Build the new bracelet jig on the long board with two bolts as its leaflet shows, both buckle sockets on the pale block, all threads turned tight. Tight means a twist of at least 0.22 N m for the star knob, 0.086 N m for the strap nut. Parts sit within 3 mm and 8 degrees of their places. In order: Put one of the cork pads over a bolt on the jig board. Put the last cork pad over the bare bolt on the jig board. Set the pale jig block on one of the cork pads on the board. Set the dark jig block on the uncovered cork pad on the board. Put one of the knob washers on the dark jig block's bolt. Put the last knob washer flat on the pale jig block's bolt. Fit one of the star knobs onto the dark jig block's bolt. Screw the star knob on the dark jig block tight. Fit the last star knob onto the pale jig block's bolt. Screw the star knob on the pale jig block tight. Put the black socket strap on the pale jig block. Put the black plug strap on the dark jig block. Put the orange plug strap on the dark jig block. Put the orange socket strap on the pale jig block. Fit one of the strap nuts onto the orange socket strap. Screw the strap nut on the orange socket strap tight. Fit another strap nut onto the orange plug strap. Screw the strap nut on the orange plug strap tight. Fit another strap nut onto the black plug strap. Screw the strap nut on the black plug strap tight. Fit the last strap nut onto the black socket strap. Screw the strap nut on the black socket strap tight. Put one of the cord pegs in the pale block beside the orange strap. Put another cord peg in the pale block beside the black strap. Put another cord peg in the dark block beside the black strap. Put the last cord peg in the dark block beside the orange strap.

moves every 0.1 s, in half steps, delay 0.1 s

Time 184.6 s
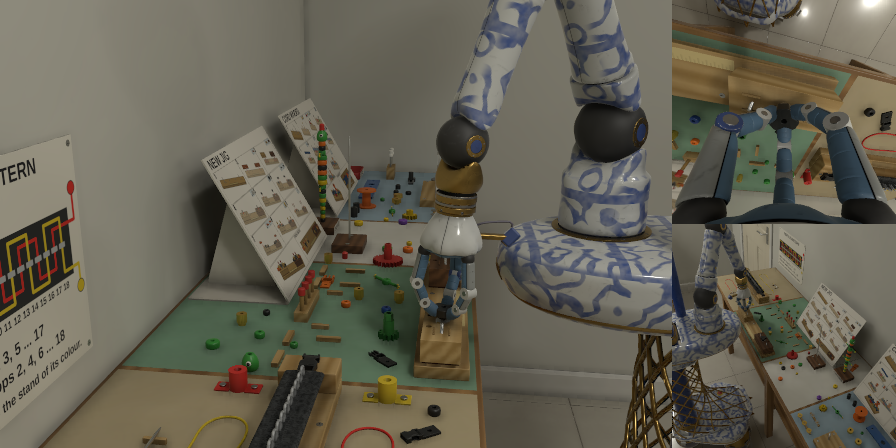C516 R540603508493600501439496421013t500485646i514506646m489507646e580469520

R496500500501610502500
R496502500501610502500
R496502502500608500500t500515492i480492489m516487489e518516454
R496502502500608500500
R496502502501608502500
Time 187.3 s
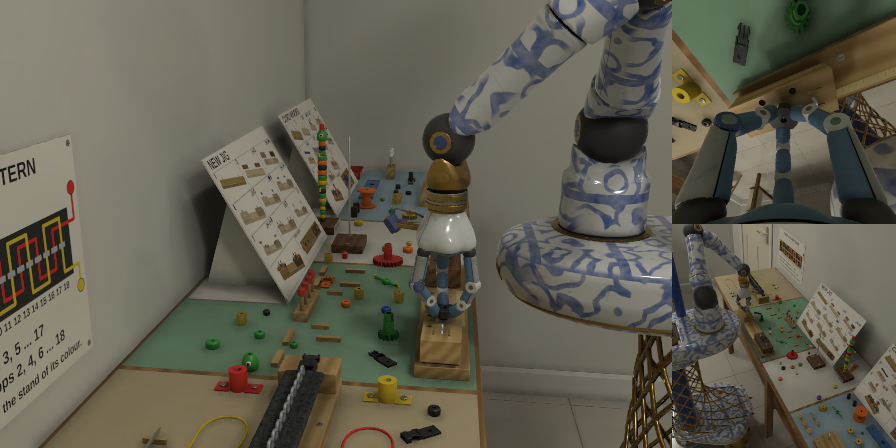C516 R540600508500600500587500550017t500484646i513509646m484507647e597482491

R502494499500406500500t500498500i503501500m498502500
R502500499500394500500t500498501m498502500
R500500500500392500500i502501501m498502500
R500500500500390500500t500499501
R500500500500390500500t500499500
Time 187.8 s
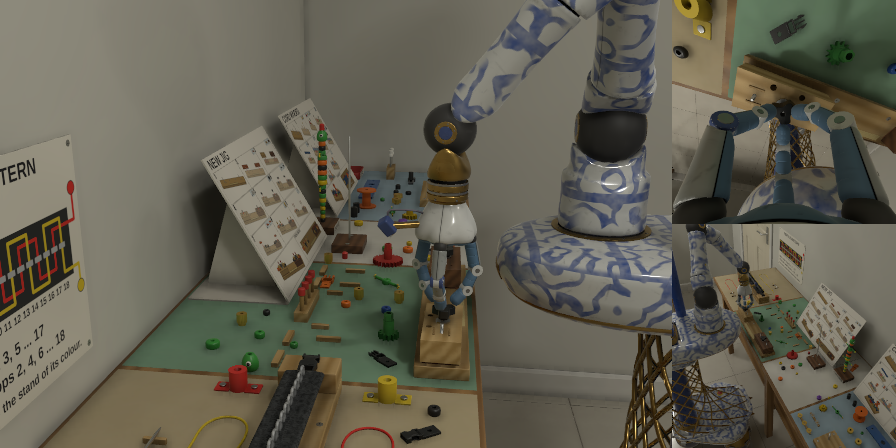C516 R540599508500600500512500599022t500481646i516510646m483509646e592474502

R500498500500394500500e484486532
R500498500500392500500i501500500
R500500500500392500500
R500500500500394500500
R500498500500394500500
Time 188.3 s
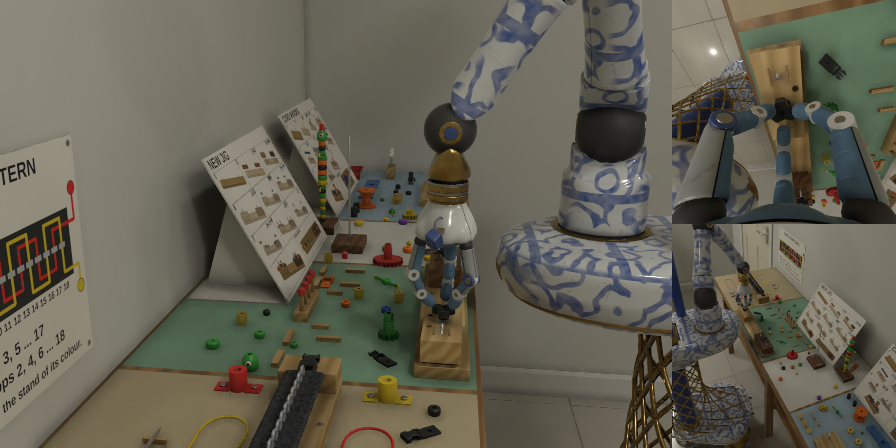C516 R540599508500600499420500561024t500480646i517510646m482510647e588470511

R500498500500392500500
R501500502500392500500
R500500500502394499500e487496519
R500500500502394499500
R500500500500392500500
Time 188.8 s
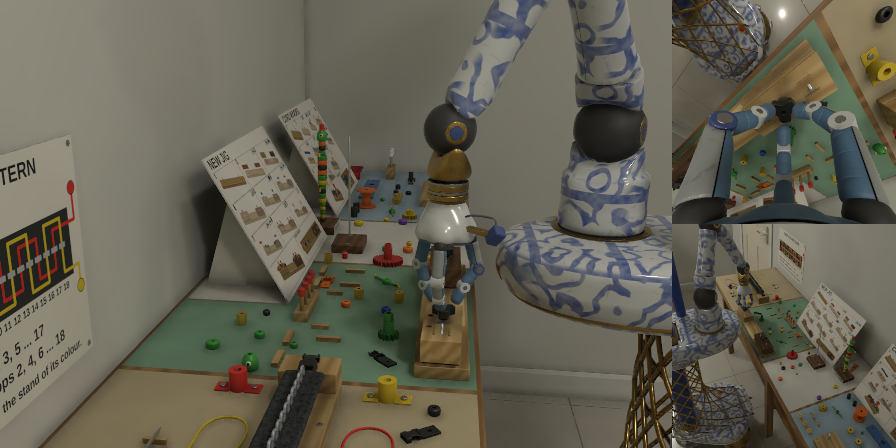C516 R540598508500600500407500462024t500480646i517510646m482510647e584468518

R500498500500392500500
R500498500500392500500
R500500500500392500500e489498519
R500500500500394500500
R500500500500392500500
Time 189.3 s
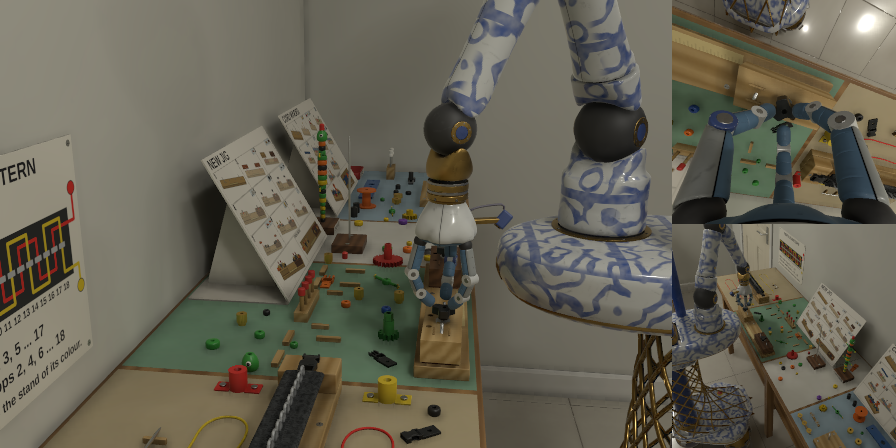C516 R540598508500600500486500401024t500480646i517510646m482510647e580467525

R500500500500392500500
R500500500500392500500
R500498500500392500500
R500498500500392500500e493500517
R500500500500392500500
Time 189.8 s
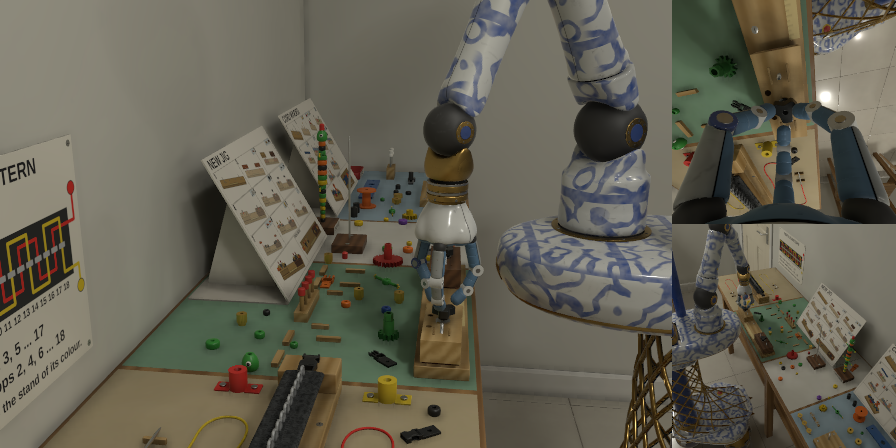C516 R540598508500600500578500438024t500480646i517510646m482510647e577467531

R502500499500392500500
R501500502500394500500
R501500502498392501500
R500502500498402501500e480504532
R500514500500440500500e472512525
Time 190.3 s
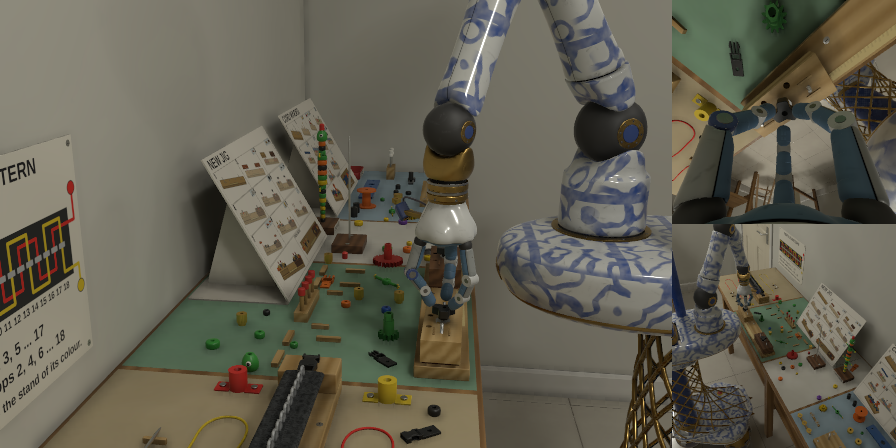C516 R540598509500600500593500536024t500480646i517510646m482510647e572468538

R500526500500488500500e468516511
R500518500500546500500e485510496
R500506500500590500500e505500482
R502500499500608500500
R500500500500612500500
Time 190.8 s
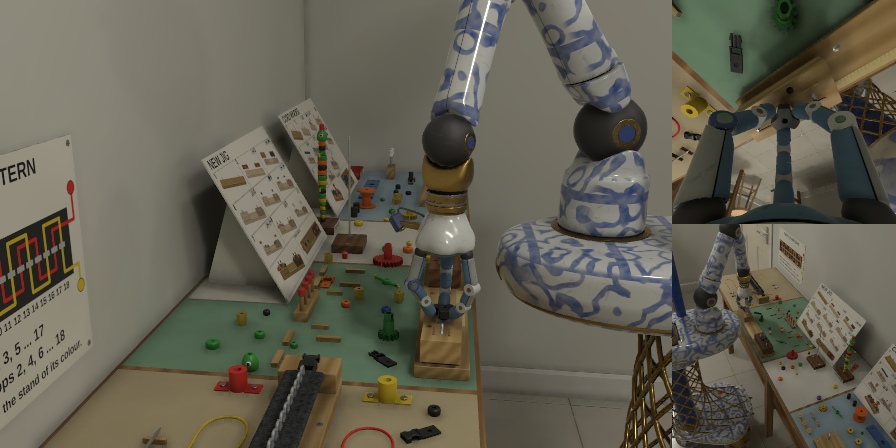C516 R540602509500600500600500508024t500480646i518510646m483511647e570469536

R498500501500610500500m500499500
R500500500500610500500
R500500500500610500500i499501500m500498500
R500500500500610500500
R500500500500608500500i498501500
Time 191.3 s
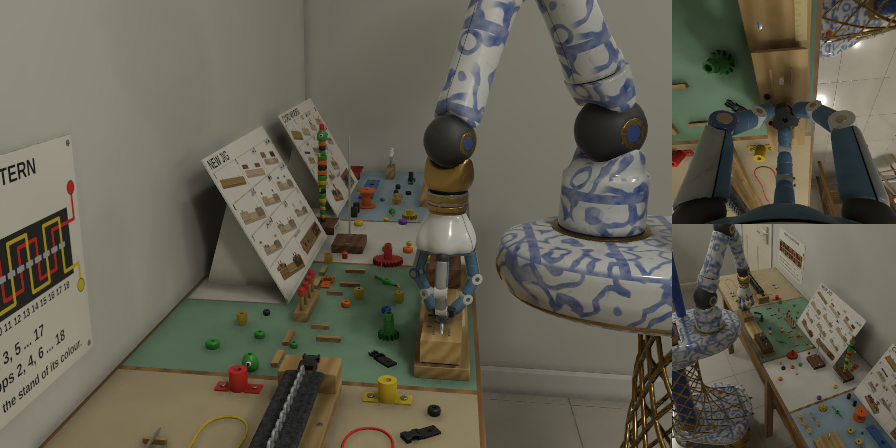C516 R540602509500600500555500416025t500480646i518509647m483511647e574469530

R500500500499608498500m500498500e514500469
R500500500499610498500
R498500501502612499500i498501500m500497499
R498500501502610499500t500501500i498502500
R500500500500608500500i497502500
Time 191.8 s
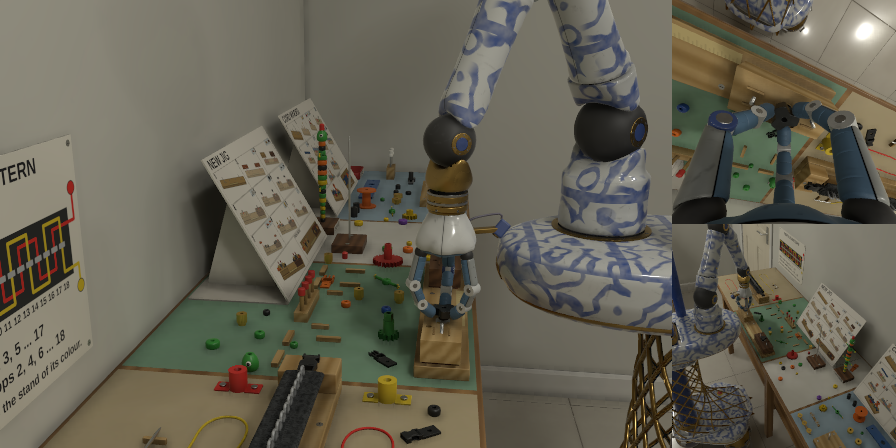C516 R540602509500600500454500411025t500480646i518509647m483510647e578469522

R500500500500610500500m500499500
R500500500500610500500
R500500500500608500500
R498500501500608500500i498501499m501500500
R498500501500610500500m501501500
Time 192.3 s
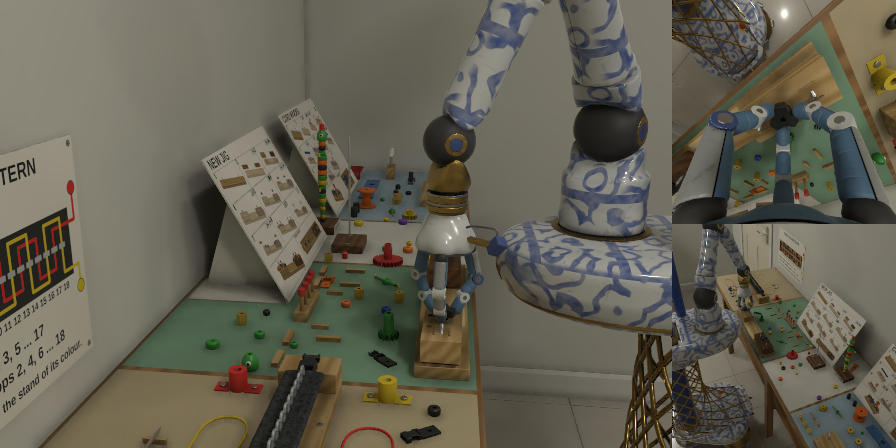C516 R540602508500600500400500497024t500480647i517510647m482509647e581470515

R500500500500610500500e521510465
R500500500500610500500m500501500
R500500500500612500500
R499500503501608502500
R499500503501608502500
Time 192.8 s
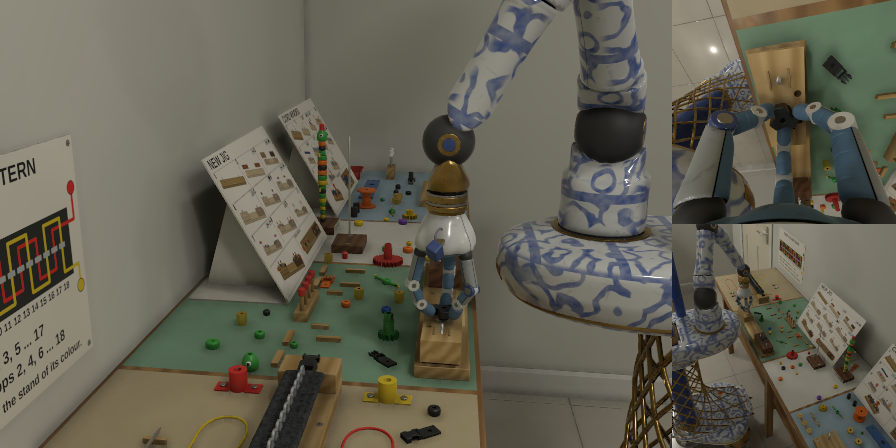C516 R540602508500600499450501586024t500480647i516511646m483510647e586473506

R500500500500610500500
R500500500500610500500i500499500e522522458
R500500500500610500500
R500500500500610500500i501499500
R498500501500608500500
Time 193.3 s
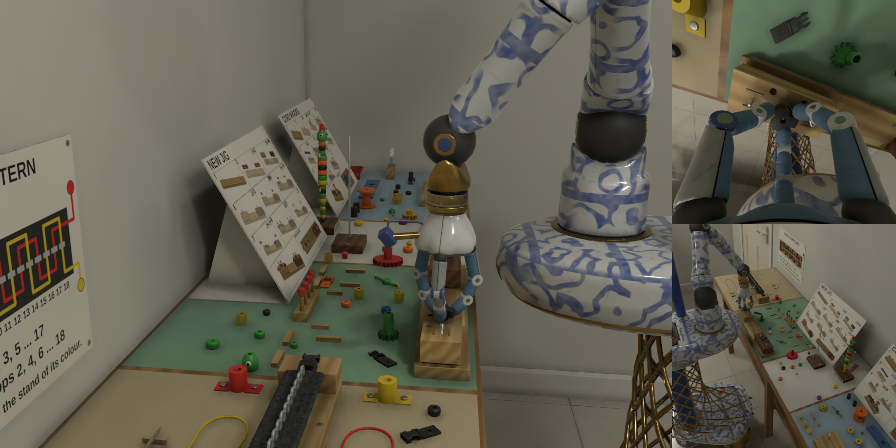C516 R540602508500600499551501586024t500480647i517510646m483511647e592479496

R500500500500602500500
R500500500500564500500
R501500502500520500500m500498500
hold
Rm500497500
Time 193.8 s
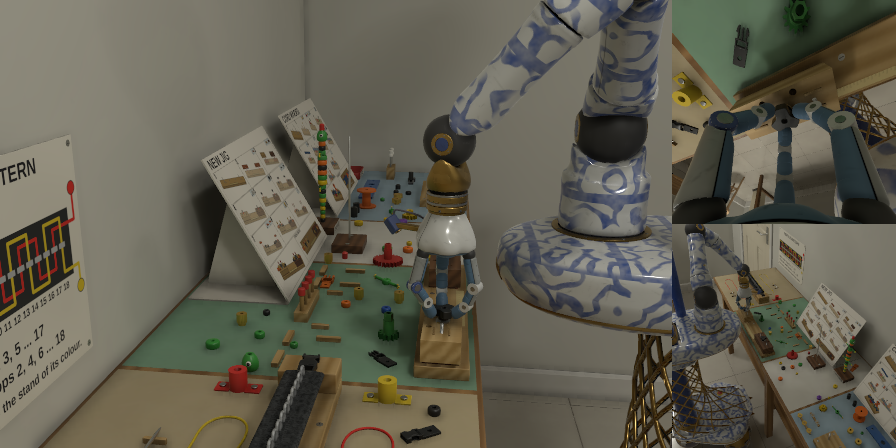C516 R540602508500600499591500542025t500480647i517510646m482511647e594481492

R498498501500496500500
R498486501500484500500t500502499
R500474500500466500500m501497499e513484514
R500480500500434500500
R500494500502406499500t500499500m501500499
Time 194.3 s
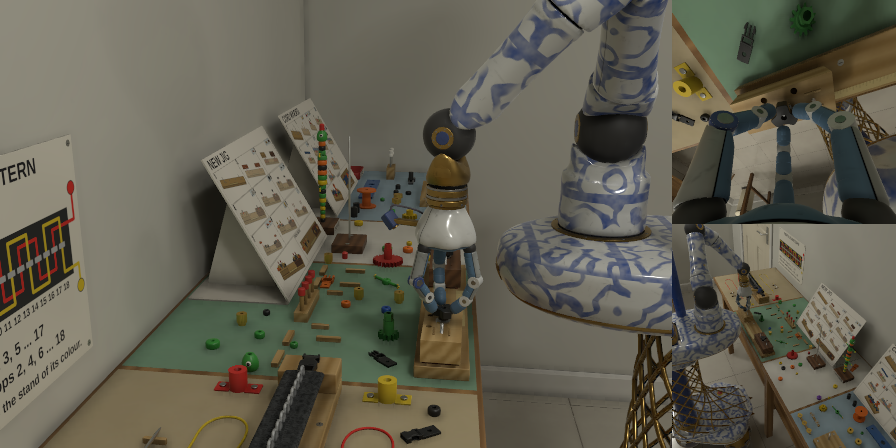C516 R540599508500600499580501560023t500481646i517510646m482509647e595478495

R500500500500394500500m500501500
R500498500500392500500m500502500
R501498502500392500500
R500500500500392500500
R500500500500394500500
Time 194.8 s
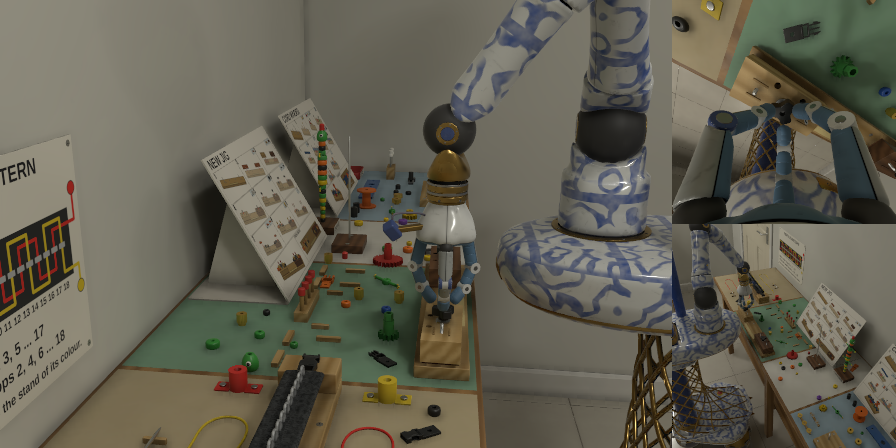C516 R540599509500600500492500600024t500480646i517510646m483510646e590472506

R500498500500392500500e485488529
R500498500500392500500
R500500500500392500500
R500500500500394500500
R500500500500394500500
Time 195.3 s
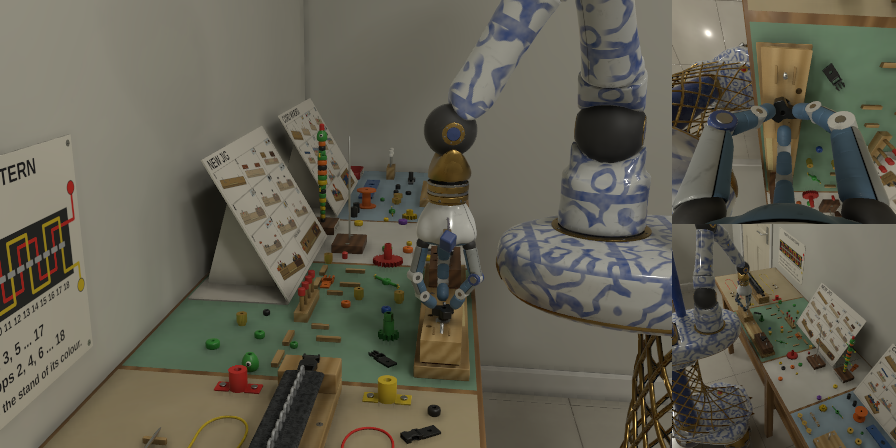C516 R540599509499600500410499543024t500480646i517510646m483510646e586469514

R500498500500392500500
R500500500500394500500e488496521
R500500500499392498500
R500500500502392499500
R500498500500394500500
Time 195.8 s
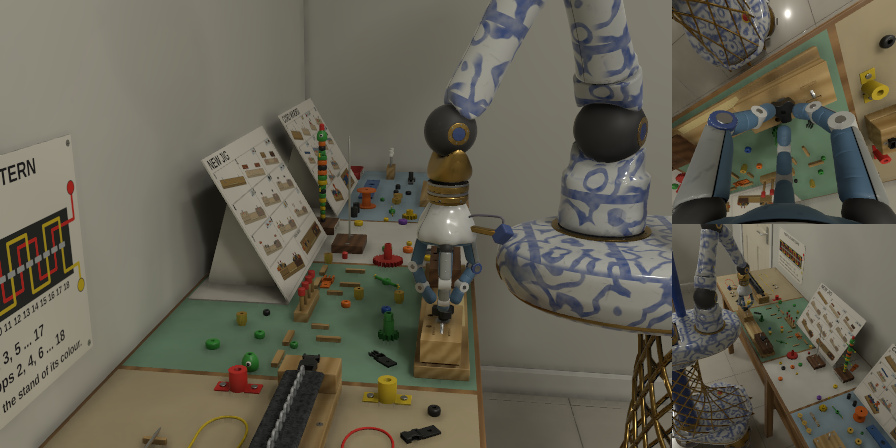C516 R540599508500600500417500444024t500480646i517510646m483510646e582468521

R502498499500394500500
R500500500500392500500
R500500500500392500500
R500500500500394500500e490500516
R500500500500394500500
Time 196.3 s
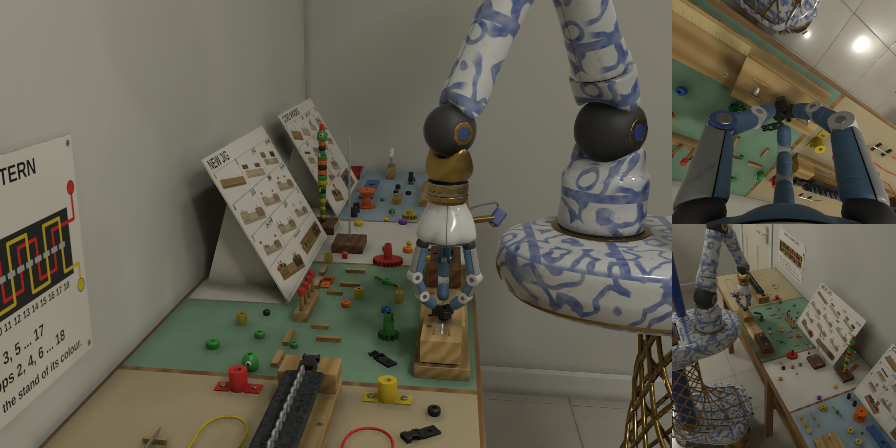C516 R540599508500600500507500400024t500480646i517510646m483510646e578467528

R500500500500394500500
R501498502500392500500
R501498502500392500500
R500500500500392500500
R500500500498394501500
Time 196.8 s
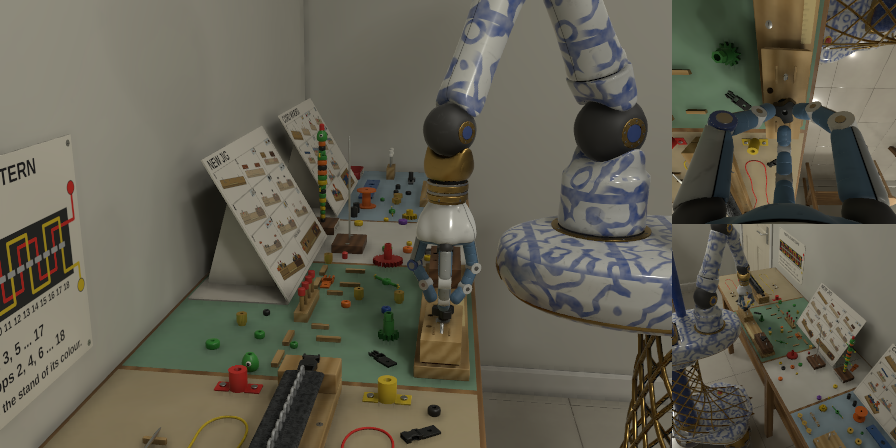C516 R540599509500600500590500455024t500480646i517510646m483510646e575467534

R500500500498392501500e491502518
R500500500500394500500
R501502497500400500500e480506527
R500514500500438500500e472512525
R499526503498486501500e471516509
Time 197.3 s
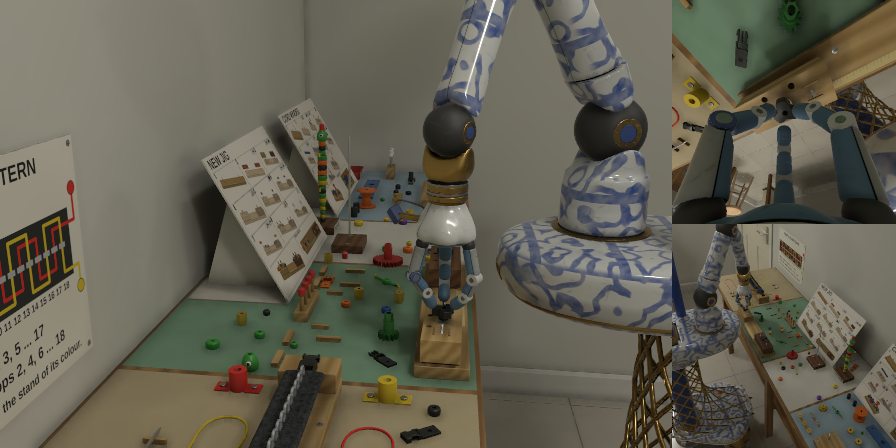C516 R540599508500600500587500548024t500480646i517510646m483510646e570469540

R500520500498544501500e489508490
R500506500500590500500
R502500499500610500500m500498500
R500500500500612500500
R500500500502610499500m500497500
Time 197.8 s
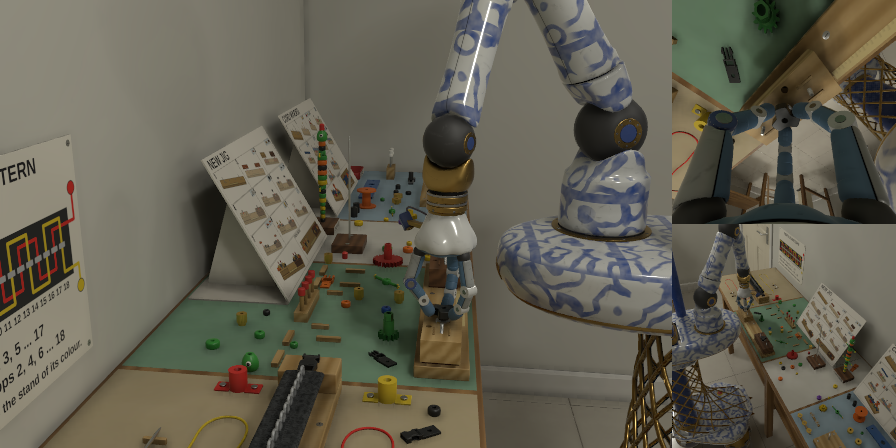C516 R540603508500600499599500486025t500480646i518509647m483512646e570469535

R500500500502610499500
R500500500500612500500t500500501
R500500500500610500500
R498500501500608500500
R498500501500610500500i498501500
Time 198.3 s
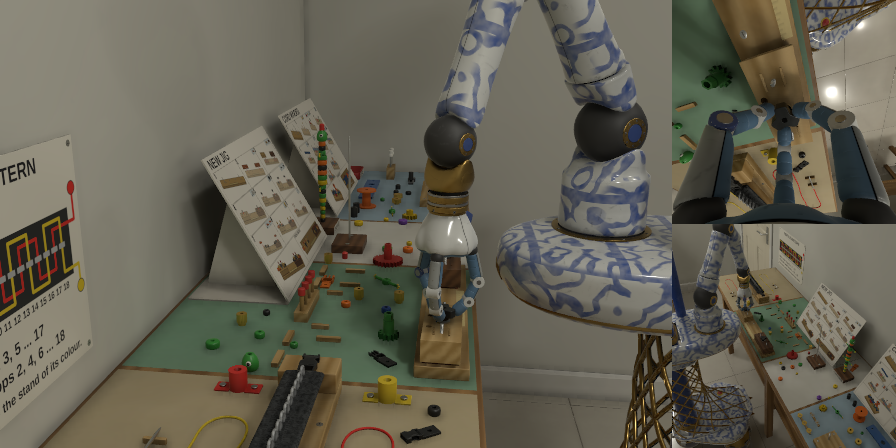C516 R540603509500600500537500407025t500479647i518509647m483510647e574469528

R500500500499610498500m499497500
R500500500499610498500t500500499e517502470
R500500500500610500500
R500500500502608499500i498502500
R499500503500608500500t500501500i498502500m501499500
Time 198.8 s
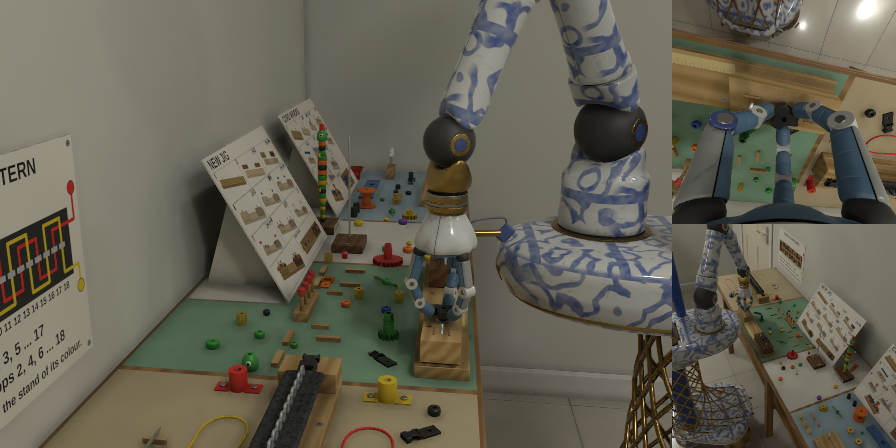C516 R540603508500600500436500423025t500479647i518509647m482509647e578469521

R498500501500610500500
R500500500500610500500m501500500
R500500500500610500500
R500500500500610500500m501501500
R500500500500612500500
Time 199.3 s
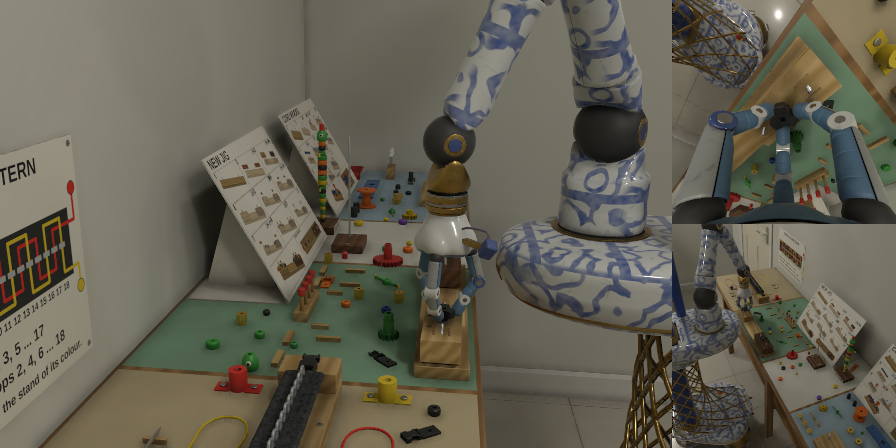C516 R540603508500600500402500518025t500480647i518510647m482509647e582471514

R500500500500612500500i498501500m500501500e520510464
R500500500500608500500i498500499
R498500501500610500500
R499500503500612500500
R500500500500610500500
